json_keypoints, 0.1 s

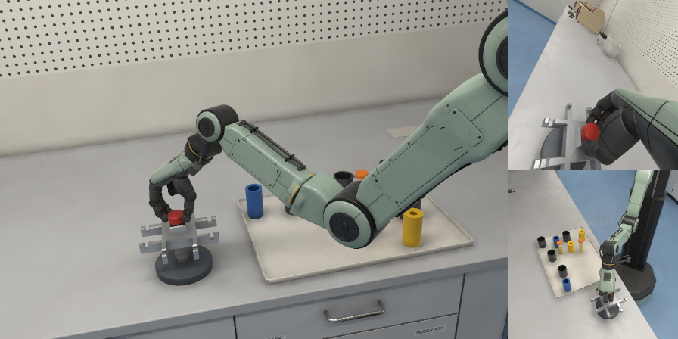R 757 69 1053, 0 0 -100, 95 31 0, 29, tips 19 31 148, 31 80 150, 7 79 150, -14 50 69. Base. Camera -63 707 1686, 59 -66 -46, -77 -63 -7
{"arm": {"points": [756.8, 68.6, 1172.5, 733.5, 61.1, 1052.5, 780.2, 76.5, 1052.5], "thumb": [18.6, 31.3, 148.3], "index": [30.7, 80.1, 149.7], "middle": [6.7, 79.0, 149.8], "ring": [-13.5, 49.8, 69.3]}, "base": [0.0, 0.0, 0.000]}

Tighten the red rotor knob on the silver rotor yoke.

{"arm": {"points": [757.2, 69.0, 1173.5, 740.0, 67.4, 1053.5, 774.5, 70.9, 1053.5], "thumb": [23.9, 69.4, 133.3], "index": [28.0, 61.3, 143.7], "middle": [7.6, 60.9, 141.8], "ring": [-13.5, 50.2, 68.4]}}
